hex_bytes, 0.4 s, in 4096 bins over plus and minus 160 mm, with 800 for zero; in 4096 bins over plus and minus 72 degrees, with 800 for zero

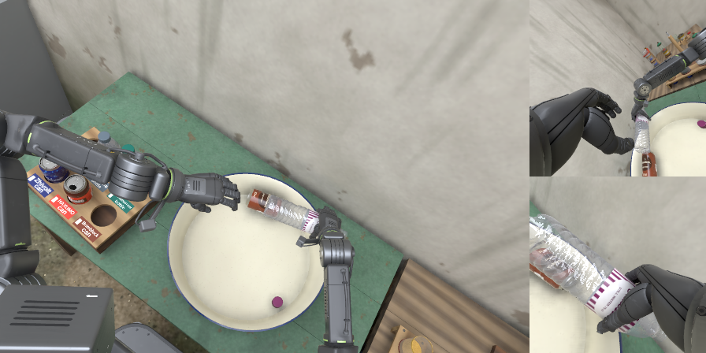R 327 969 408, -4 97 22, 27 -20 94, 60, tips 13 1 106, 17 77 107, 3 72 106, -11 72 102, -24 73 92. L 37 720 327, 41 90 11, -91 42 -3, 45, tips 13 -11 104, 18 -68 105, 3 -68 105, -11 -69 102, -23 -70 92. Base. Camera 1119, 16 86 49, 98 -18 0

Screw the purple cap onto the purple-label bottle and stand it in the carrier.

800800800800800800706800800800800800800800800800800800800800800800A8C749BF172F80A71D717800800800800800800800800800800800800800800800800800800
